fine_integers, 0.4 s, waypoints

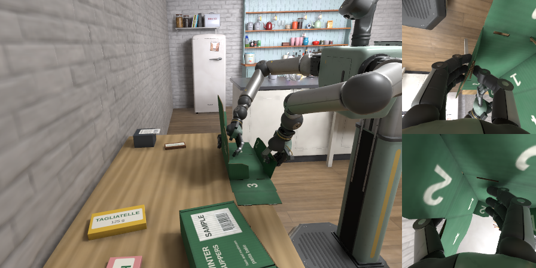R 565 -99 49, 39 73 -57, -91 20 -36, 66, tips 0 -43 145, 23 41 147, 0 41 146, -23 41 146. L 403 77 60, 14 -41 -90, 99 14 9, 5, tips 0 14 142, 23 -3 145, 0 -8 145, -23 -14 144. Base. Camera 734 1044 541, -3 -94 -34, -100 4 -3
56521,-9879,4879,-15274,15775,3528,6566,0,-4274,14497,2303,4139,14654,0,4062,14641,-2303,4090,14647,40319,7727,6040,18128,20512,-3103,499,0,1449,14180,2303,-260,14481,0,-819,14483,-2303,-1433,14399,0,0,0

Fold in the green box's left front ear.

56428,-10169,3965,-15365,15832,3237,6466,0,-4153,14466,2303,4640,14754,0,4097,14671,-2303,4116,14652,39878,7689,9000,18037,20574,-3077,683,0,1501,14123,2303,-340,14503,0,-897,14518,-2303,-1624,14337,9,-3,-1
